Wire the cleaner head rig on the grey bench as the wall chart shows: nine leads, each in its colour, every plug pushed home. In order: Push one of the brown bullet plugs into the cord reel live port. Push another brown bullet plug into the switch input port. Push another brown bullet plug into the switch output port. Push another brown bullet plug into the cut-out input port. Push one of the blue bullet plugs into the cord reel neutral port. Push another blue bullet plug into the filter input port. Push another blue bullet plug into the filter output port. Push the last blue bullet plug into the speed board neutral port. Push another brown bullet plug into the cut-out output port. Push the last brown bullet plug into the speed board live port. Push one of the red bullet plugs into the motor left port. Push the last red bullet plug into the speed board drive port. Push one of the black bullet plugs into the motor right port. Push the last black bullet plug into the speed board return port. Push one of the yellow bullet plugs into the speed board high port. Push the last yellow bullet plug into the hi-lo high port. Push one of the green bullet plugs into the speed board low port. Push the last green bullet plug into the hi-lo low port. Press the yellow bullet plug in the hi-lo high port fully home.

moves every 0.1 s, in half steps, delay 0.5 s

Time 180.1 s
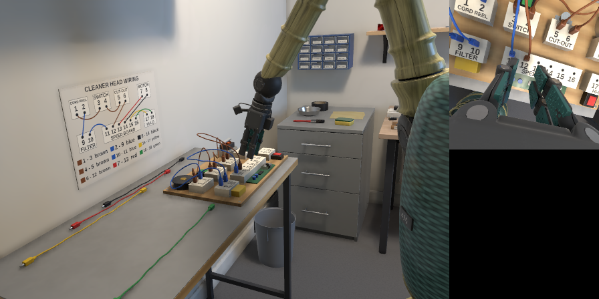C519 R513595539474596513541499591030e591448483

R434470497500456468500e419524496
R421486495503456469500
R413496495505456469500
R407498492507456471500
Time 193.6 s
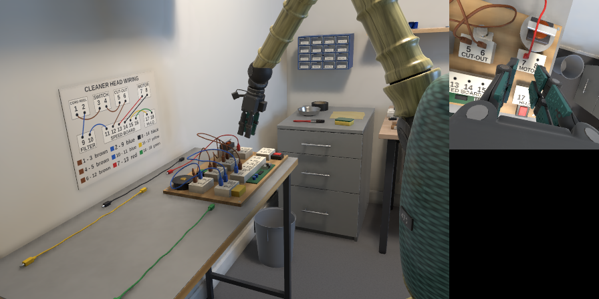C519 R513593589480597512553500585030e575458508

R487468499469540477500
R488468501468540479500
R491468504466540483500
R492470506464542486500
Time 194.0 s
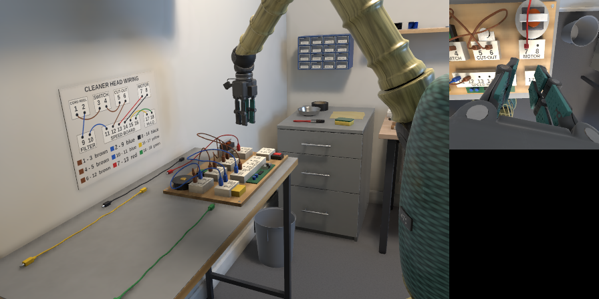C519 R511584589503600497576500565030e557465499

R491472509463542489500
R488476511464542491500e498532570
R478482513471546496500e500528556
R470488513480550499500e504518541
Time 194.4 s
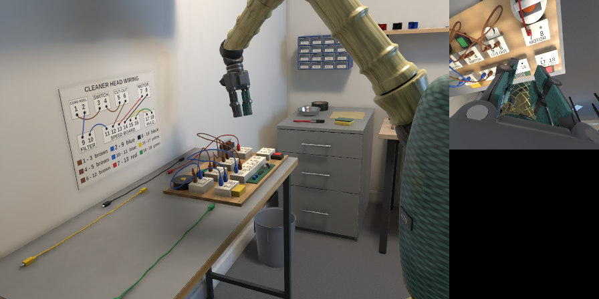C519 R509577589513595471592500540030e549472507

R470490516488554501500e503508522
R467492516496554501500
R468494513498550501500
R469494512500546500500
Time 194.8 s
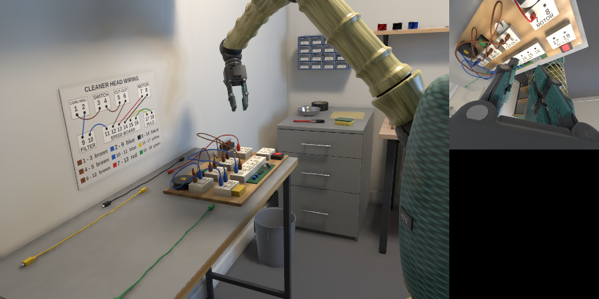C519 R505572591504584446600500508030e549478520

R475494510501540502500
R477494506501532502500
R483496504500524500500e492500486
R489498505500516500500
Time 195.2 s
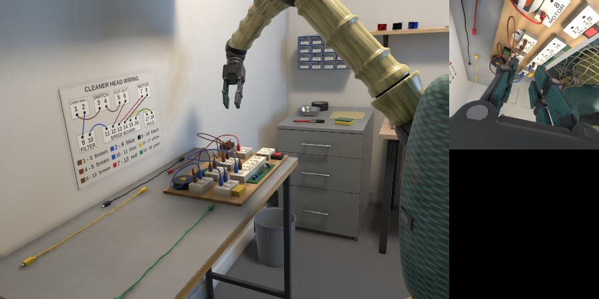C519 R498570594482581444595500469030e549479522

R494498502500508500500
hold
hold
hold
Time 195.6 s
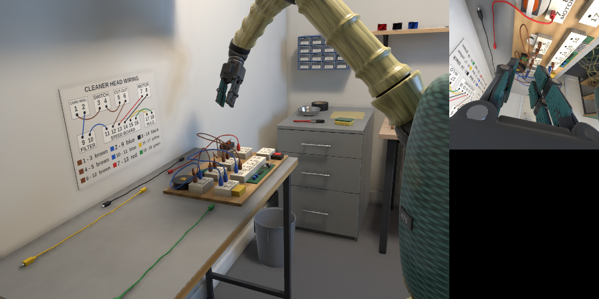C519 R493569596469581450585500447030e548478519

R481500491497500502500
R462500480492500506500
R443500471487498509500
R430500466484498512500e489516515
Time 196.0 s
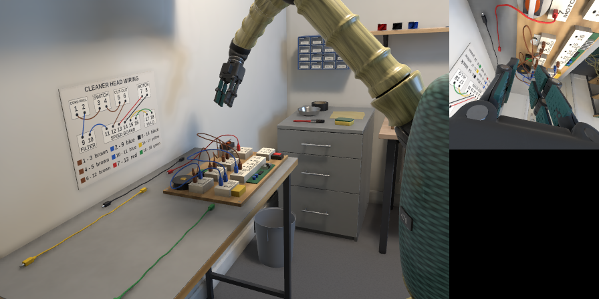C519 R493568597467581451583500444030e548478519

R420502463482500513500e484520516
R415506459482500513500e486524522
R416512461480498514500e485528528
R416520461479498515500e482534530
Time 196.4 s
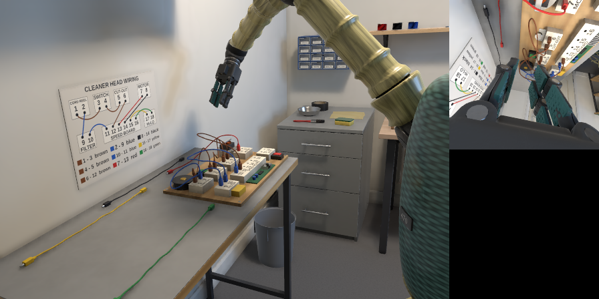C519 R485569593465577446583500444030e548479520

R420534463479500515500e479540532
R427548466480500514500e476548536
R436562472480498514500e476556542
R444574476479500515500e475564547
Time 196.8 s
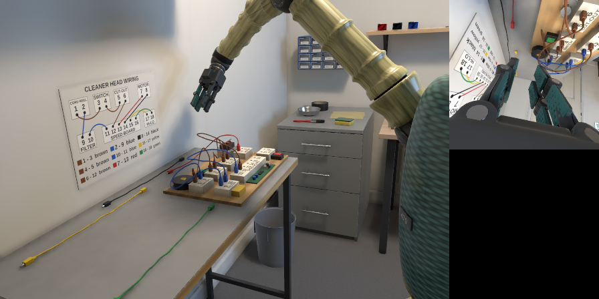C519 R467570585459565436584499446030e544484525

R459586483479500515500e477570551
R472594488480500514500e480576551
R483594493485502510500e481574545
R489592495489502508500e482568537
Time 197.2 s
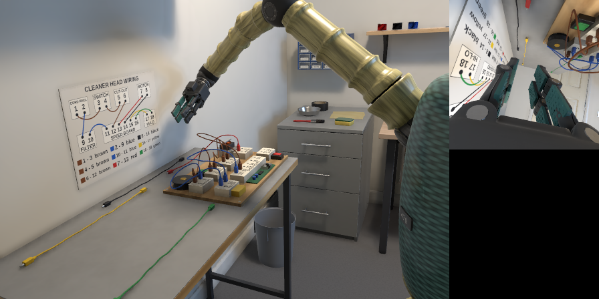C519 R450580577455550426585499447030e538495533

R491578491e483554524
R494564487498500504500e484542512
R494548487
R496534491
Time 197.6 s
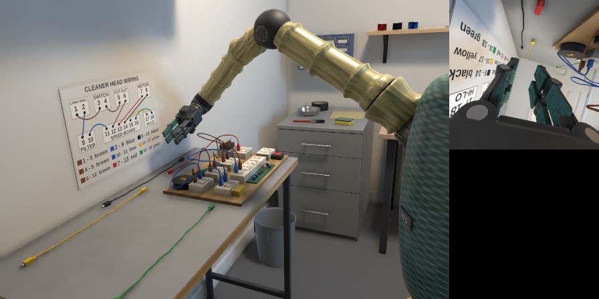C519 R443600574451535420585499448030e533511543

R498516494
hold
hold
hold
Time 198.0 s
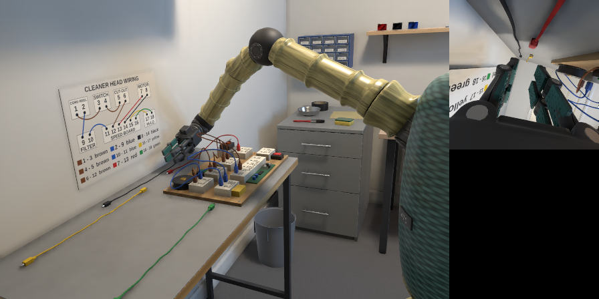C519 R441615572450530419585500448030e529522547

R502512499500498500493
R502522499
R500524500500498500500
R500518500
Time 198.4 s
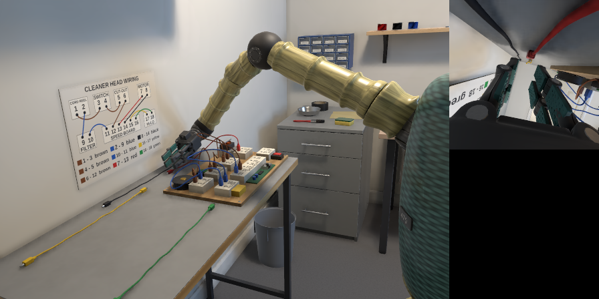C519 R441617572450530419585500448030e529523547

R502508499
R502504499500500500500
hold
hold
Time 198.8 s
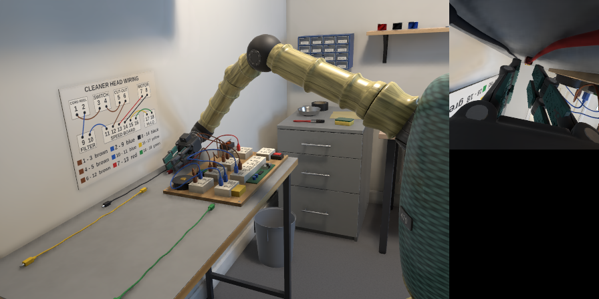C519 R441621572451530418586500449023e528526548

R500504497500500500490
R500504497502500499490
R500504500502500499481
R500504500
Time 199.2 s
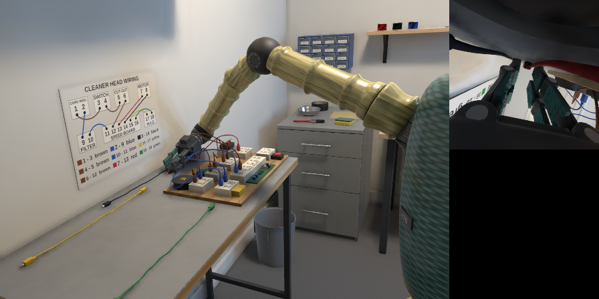C519 R441622572451530418586500449023e528527548

hold
hold
hold
hold
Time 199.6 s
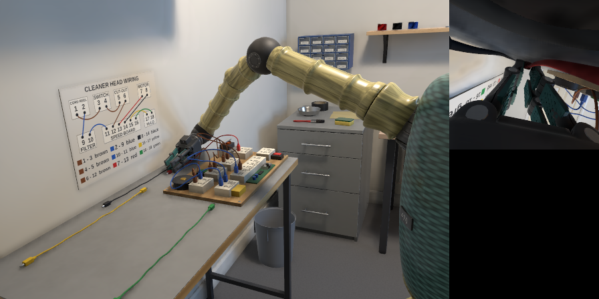C519 R441622572452530418586500450012e528527548

R499482498505502497500e497478482
R498456497511502495500e499454467
R499424491519500489500e502428450
R502408489526498484500e502414433
R501394484535496480500e499404408
R501390484543494477500e495408389
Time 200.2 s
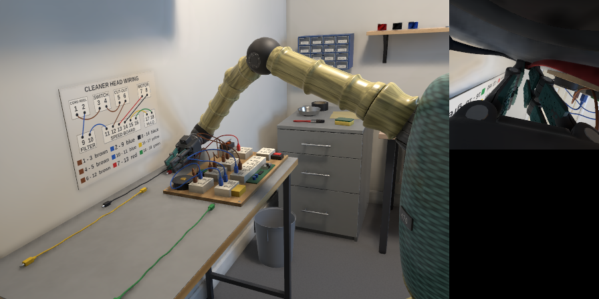C519 R441622572452530418586500449011e528526547

R508394487544486479500e492428391
R511402485542478480500e491448404
R517414483539470482500e492460413
R527424479537466484500e493468417
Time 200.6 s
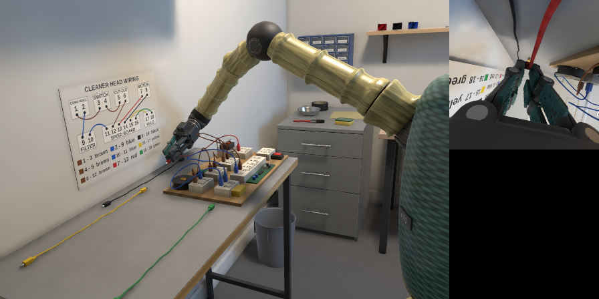C519 R441605570455547424586500449011e528507532

R536430475538464488500e501464414
R545434473537464491500e508458407
R556448473539464492500e513456400
R566466473540464494500e521456390
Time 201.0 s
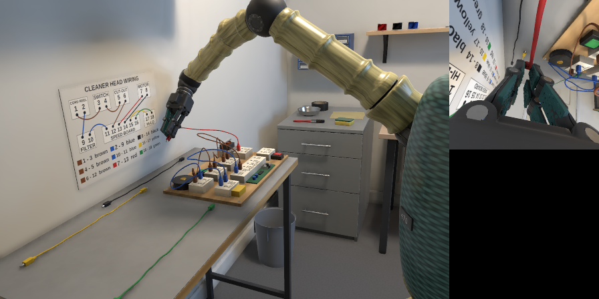C519 R443583568472575440592503460011e527494511

R577484470540466498500e529458382
R586496469540466501500e536460377
R590504471538464502500
R590506471539466504500
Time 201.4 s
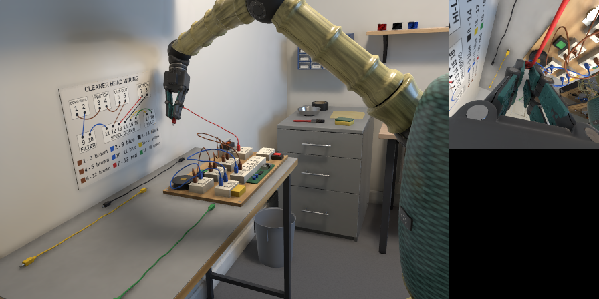C519 R452568563491591459599503486011e529485491

R589508474539466507500e574454399
R589506474536466509500e604436436
R589506477530468511500e621428466
R587506478525468512500e615438473
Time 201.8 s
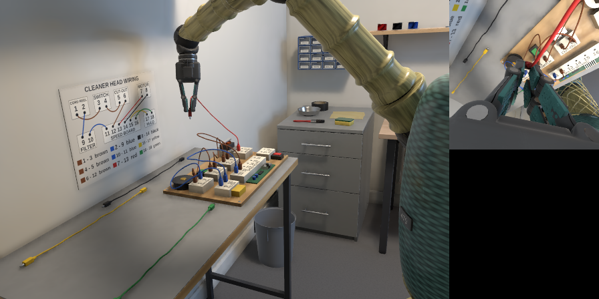C519 R469565556497599486599505513011e537475466

R587514478520462511500e607448486
R591524480512456506500e605452517
R578550489504452502500e590456569
R547584501500450500500e557468619
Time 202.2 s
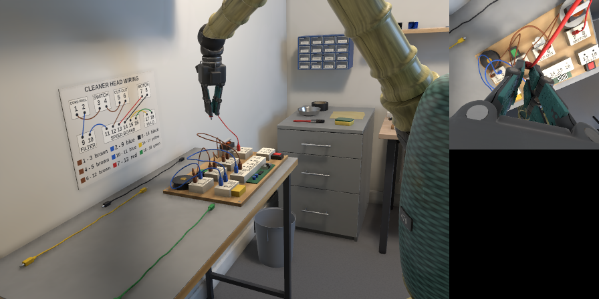C519 R488567551490599512592504539011e559462451

R519604506499452498500e515488629
R506604505499462498500e495502626
R504590502502472499500e491508616
R506574501501484502500e489512596
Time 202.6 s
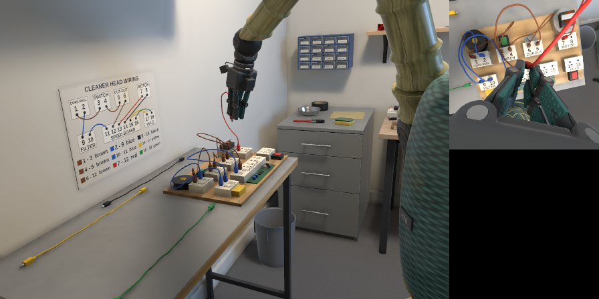C519 R508572547477595520576504565011e581451456

R504560502501492502500e489514571
R501544502
R500526497
hold
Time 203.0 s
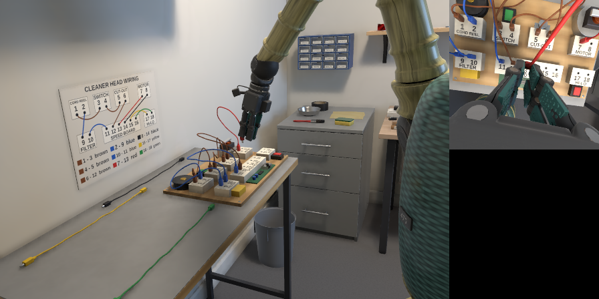C519 R512594548473596511551504586011e582450484

hold
hold
R500500500
hold
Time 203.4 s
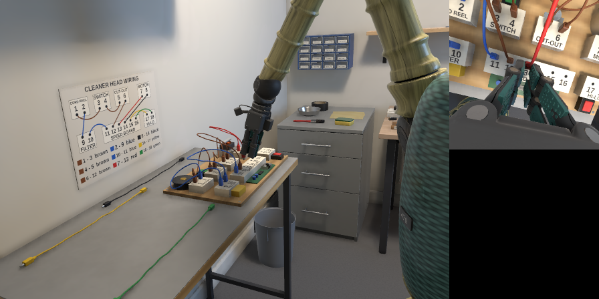C519 R512606548472595510545504589011e580453495

R500502500
R500510500503500498500
R498518501508500497500
R498520501
